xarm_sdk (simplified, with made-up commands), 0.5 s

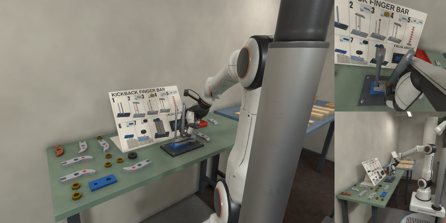R 497 -151 61, -4 34 -94, 93 -34 -16, 10, tips 25 44 155, 25 86 156, 9 64 89, -15 61 79, -31 59 72. Base. Camera -156 380 451, 79 -53 -30, -55 -84 2
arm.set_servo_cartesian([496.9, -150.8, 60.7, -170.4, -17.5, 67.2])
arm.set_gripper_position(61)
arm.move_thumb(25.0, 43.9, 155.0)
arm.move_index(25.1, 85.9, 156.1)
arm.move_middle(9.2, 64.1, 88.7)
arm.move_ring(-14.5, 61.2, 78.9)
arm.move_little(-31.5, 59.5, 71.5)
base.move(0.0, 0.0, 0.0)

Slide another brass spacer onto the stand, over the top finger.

arm.set_servo_cartesian([496.8, -153.0, 61.4, -170.4, -17.5, 67.2])
arm.set_gripper_position(83)
arm.move_thumb(25.3, 41.3, 155.1)
arm.move_index(25.2, 88.3, 156.2)
arm.move_middle(9.3, 63.6, 88.9)
arm.move_ring(-14.8, 61.5, 78.6)
arm.move_little(-31.2, 59.4, 71.4)
base.move(-0.2, 0.0, 0.0)
